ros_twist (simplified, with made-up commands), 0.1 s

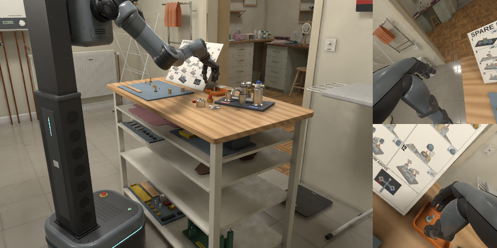R 641 -308 928, -1 0 -100, 98 -18 -1, 42, tips 17 17 124, 26 76 125, 6 76 125, -13 40 67. L 644 268 1217, 0 0 -100, -98 -20 0, 96, tips 17 13 122, 29 -106 123, 6 -107 125, -18 -107 121. Base. Camera -808 -1313 1288, 73 60 -34, 63 -78 -1

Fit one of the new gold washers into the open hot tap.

right_twist: {linear: {x: -0.166, y: 0.156, z: 0.020}, angular: {x: 0.00, y: 0.00, z: 0.00}}
right_gripper: {position: 0.042}
right_thumb: {thumb_x: 0.000, thumb_y: 0.000, thumb_z: 0.000}
right_index: {index_x: 0.000, index_y: 0.000, index_z: 0.000}
right_middle: {middle_x: 0.000, middle_y: 0.000, middle_z: 0.000}
right_ring: {ring_x: 0.000, ring_y: 0.000, ring_z: 0.000}
left_twist: {linear: {x: 0.000, y: 0.000, z: 0.000}, angular: {x: 0.00, y: 0.00, z: 0.00}}
left_gripper: {position: 0.096}
left_thumb: {thumb_x: 0.000, thumb_y: 0.000, thumb_z: 0.000}
left_index: {index_x: 0.000, index_y: 0.000, index_z: 0.000}
left_middle: {middle_x: 0.000, middle_y: 0.000, middle_z: 0.000}
left_ring: {ring_x: 0.000, ring_y: 0.000, ring_z: 0.000}
cmd_vel: {linear: {x: 0.000, y: 0.000}, angular: {z: 0.00}}
